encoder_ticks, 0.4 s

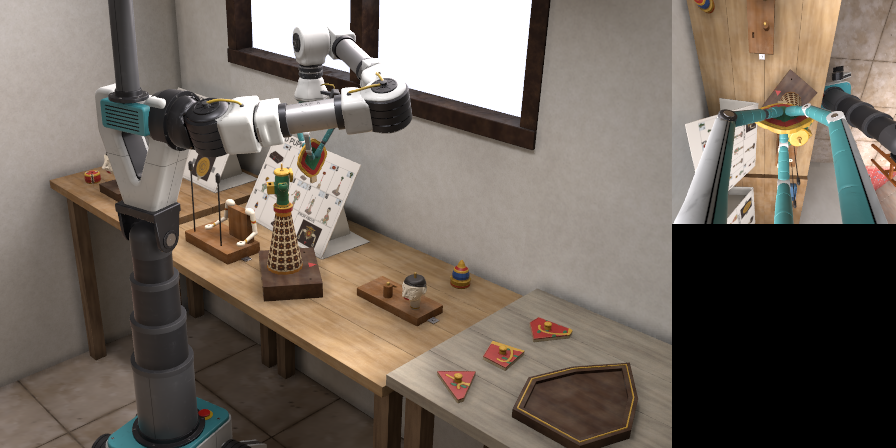R joints 110 66 -91 121 -75 102 97, 365 -246 387, -1 -2 -100, -75 66 -1, 6, tips 0 -8 199, 7 5 200, -10 5 199. Torso joints 398. Base. Camera -1298 -1363 1104, 77 48 -42, 53 -85 0
3305,2798,1012,3421,1196,3210,3155,6,0,-8,199,7,5,200,-10,5,199,398,0,0,2048

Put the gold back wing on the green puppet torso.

3368,2617,1095,3396,1339,3260,2879,0,0,-4,198,2,6,199,0,-2,194,398,0,0,2048
